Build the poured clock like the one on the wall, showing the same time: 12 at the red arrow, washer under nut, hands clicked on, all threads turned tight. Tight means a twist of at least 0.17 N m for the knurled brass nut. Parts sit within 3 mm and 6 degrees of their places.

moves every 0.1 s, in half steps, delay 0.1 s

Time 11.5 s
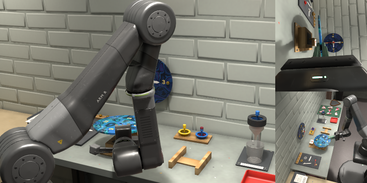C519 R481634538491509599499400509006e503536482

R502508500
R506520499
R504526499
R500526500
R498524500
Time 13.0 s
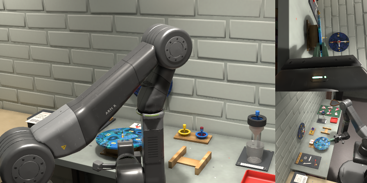C519 R482647538491508599500400508006e514552487

hold
hold
R498500498500500498528
hold
hold
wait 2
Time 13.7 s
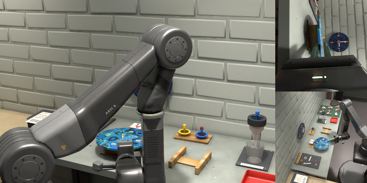C519 R482647538491509599499400508027e514552487

hold
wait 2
R499496484
R501496467
R503494456
R502490454
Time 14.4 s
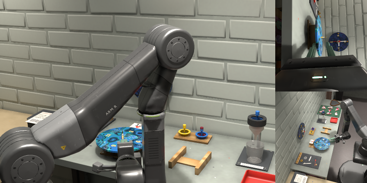C519 R482647535491509599499400509034e515552483

R501474465
R497460484500498500500
R490458519498488500500
R483466553495478503500
R473480582488472513500
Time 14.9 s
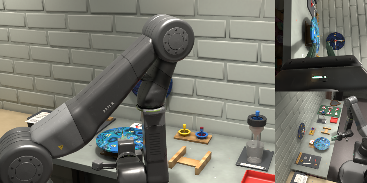C519 R482639529487509599499400509034e512542476

R468492599480470521500
R467498605471474529500
R467498605464480534500
R467498601460490535500
R468498597457500536500
